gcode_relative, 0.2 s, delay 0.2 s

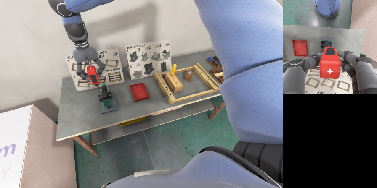R 714 84 365, 1 2 -100, -1 100 2, 36, tips 0 -29 176, 15 29 177, -15 29 177. Base. Head -17 51. Camera 132 -24 850, 60 -18 -78, -29 -96 0

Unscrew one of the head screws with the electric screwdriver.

G91 G1 X0.2 Y-20.7 Z-7.7 A-0.3 B-0.5 C0.0 S20.8
